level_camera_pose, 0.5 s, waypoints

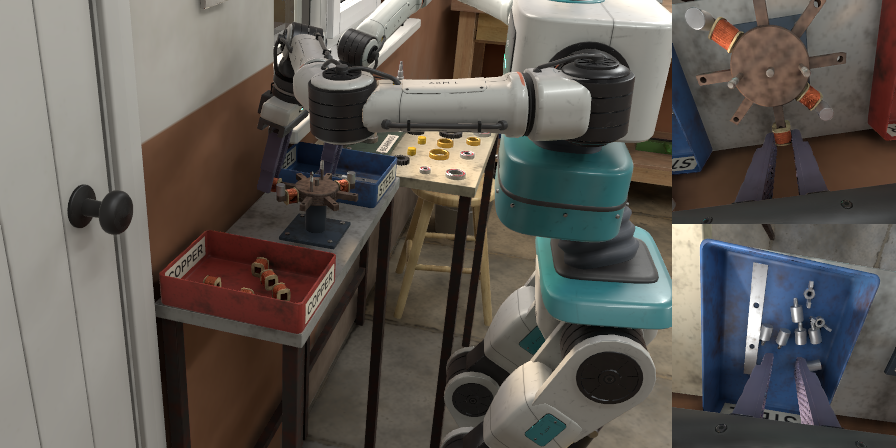R 4 583 1419, -19 98 6, -29 0 -96, 30. L -102 533 1240, -23 97 7, -30 0 -96, 21. Base. Camera 619, 2 44 90, 100 -4 0
R501646605481598506471500404030 L474633560477597507470500404021 B500500500

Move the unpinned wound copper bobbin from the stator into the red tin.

R502628599484599505481502402030 L469628559476597507470500404000
